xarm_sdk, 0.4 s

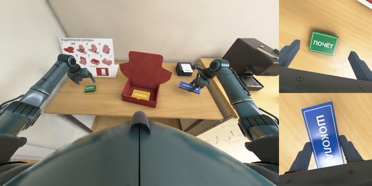R 542 -364 882, 18 19 -97, 89 -44 7, 58. L 586 389 888, 22 4 -97, 19 -98 0, 102. Base. Head 0 52. Camera 105 0 1372, 62 0 -79, 0 -100 0
right.set_servo_cartesian([541.7, -363.6, 882.4, 175.6, -14.5, 64.7])
right.set_gripper_position(445)
left.set_servo_cartesian([586.3, 389.1, 888.3, -179.9, -13.1, 10.8])
left.set_gripper_position(784)
base.move(0.0, 0.0, 0.0)
head.move(0.0, 52.0)

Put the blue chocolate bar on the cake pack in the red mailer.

right.set_servo_cartesian([487.1, -276.7, 923.9, 164.8, -15.7, 71.1])
right.set_gripper_position(418)
left.set_servo_cartesian([586.1, 389.1, 888.5, -179.9, -13.2, 10.8])
head.move(0.1, 52.0)
